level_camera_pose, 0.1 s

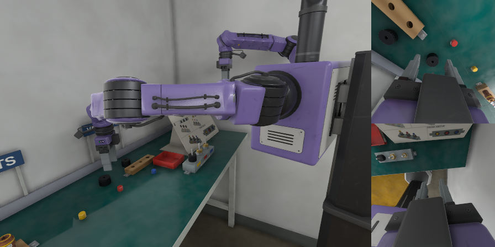R 208 71 993, 0 100 0, 41 0 91, 31. L -313 331 652, 0 100 0, 11 0 -99, 64. Base. Camera 419, -1 27 96, 100 5 0
R552518498500600500541500591031 L422583413500600500511500401064 B500500500

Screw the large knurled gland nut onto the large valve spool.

L414587411500600500521500402064
